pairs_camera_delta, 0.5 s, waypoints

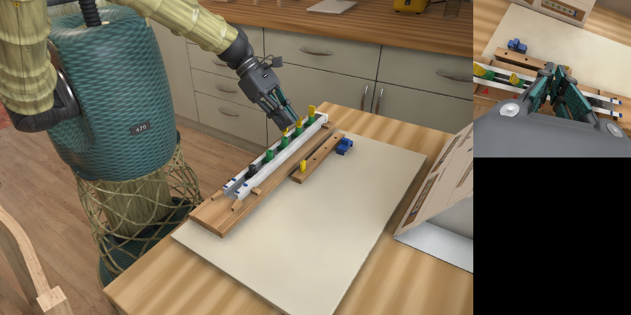R 125 -95 879, 60 80 5, -62 51 -60, 5. Base. Camera 587, -8 -80 -59

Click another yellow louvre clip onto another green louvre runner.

position x=+0 y=+3 z=+2 rotation rx=+0.1 ry=+0.4 rz=+0.3 grip=-5 | base forward=+0 left=+0 turn_left=+0.0
